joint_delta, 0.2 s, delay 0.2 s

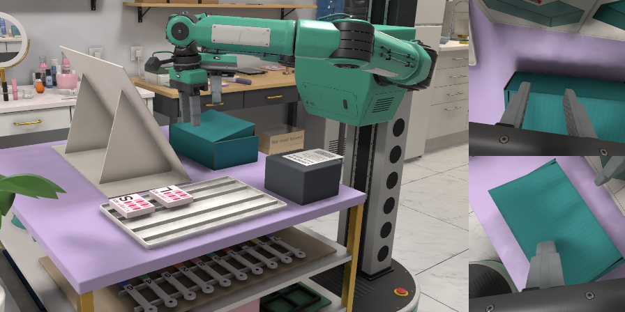R joints 100 28 -87 103 -88 64 9, 596 26 139, 25 46 -85, 92 -39 6, 0. L joints 103 15 -98 61 -76 96 39, 721 99 116, -6 4 -100, -10 -99 -4, 40. Torso joints 521. Base. Camera 1355 1117 406, -57 -76 -30, -80 59 3

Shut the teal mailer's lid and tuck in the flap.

R484478471508430482672501 L551707479791373429407500 B500500500
